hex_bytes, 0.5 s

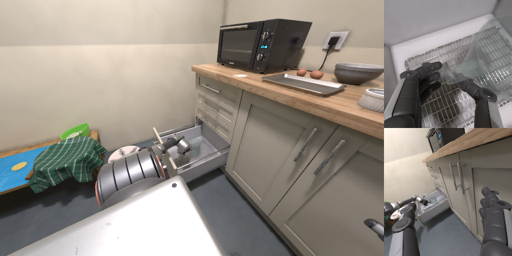R 412 297 88, -4 13 99, 98 19 1, 126, tips 0 -75 145, 23 74 147, 0 74 147, -23 74 147. L -67 794 817, -4 79 62, 100 3 3, 30, tips 0 24 145, 23 -21 147, 0 -24 147, -23 -21 146. Base. Head 60 34. Camera 1084, 0 57 82, 100 0 0

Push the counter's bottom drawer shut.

8008008008008008000008008008008008008008008008008008008007FD7FD681800800800C2C800800800800800800800800800800800800800800800800800
